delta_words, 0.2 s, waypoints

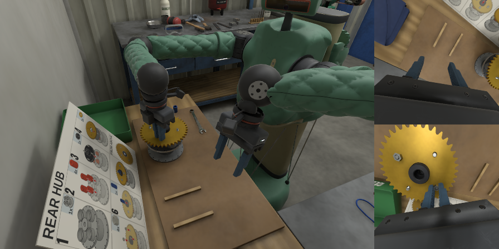R -97 486 538, 0 100 0, 73 0 -69, 12. L 98 426 365, -25 95 -19, -60 0 80, 60. Camera 616, -1 63 77, 100 1 0

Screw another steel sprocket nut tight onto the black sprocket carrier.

R right 0 cw 52 close 12 L right 0
